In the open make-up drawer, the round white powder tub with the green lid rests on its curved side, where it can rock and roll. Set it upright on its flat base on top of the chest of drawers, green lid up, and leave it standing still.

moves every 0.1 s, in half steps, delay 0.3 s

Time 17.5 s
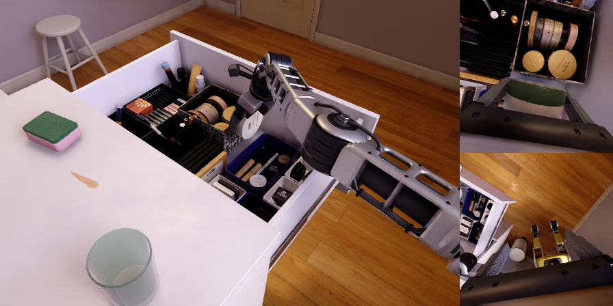C545 R626565382500600500600500508110e677545345 L506653430469591525563500578099e537597346

L473406458511490517500
L470410450513486520500
L466416444514486522500e467474435
L460424435515486523500
L455434427514486525500
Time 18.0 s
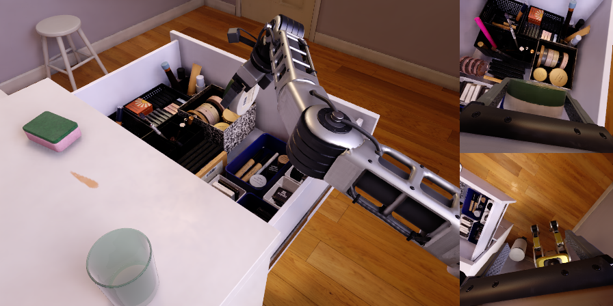C545 R626565382500600500600500508110e677545345 L501626422456585530557500582099e528585333

L453444421511484524500
L451454417511486524500
L450462413510488522500
L448472410509488521500
L450478409509488521500
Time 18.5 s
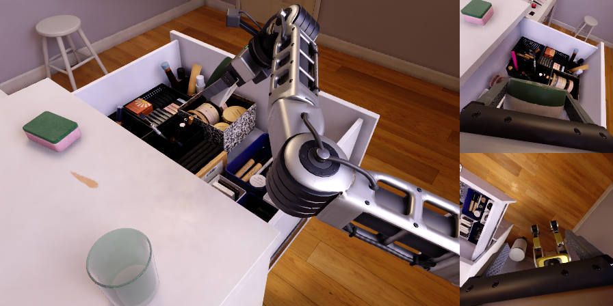C545 R626565382500600500600500508110e678544345 L489606403435568533545500589099e519583314

L449486407508488519500
L449494407505488518500
L449498407505490518500
L449502407505490516500e508570428
L450508406504492514500e514572434
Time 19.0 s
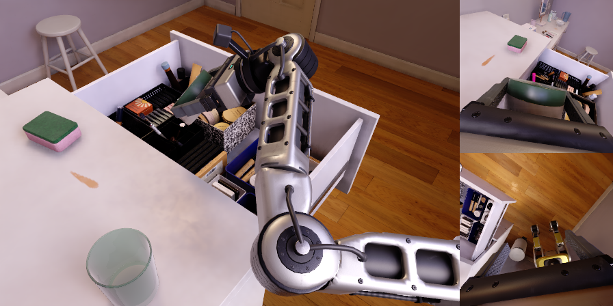C545 R626565382500600500600500508110e678544345 L475598378419550531535500594099e513595294

L454514411503492515500e521568436
L456518419502492513500e524558441
L463522429502494511500e525548448
L469526441503496508500e525542455
L474528453e523534466
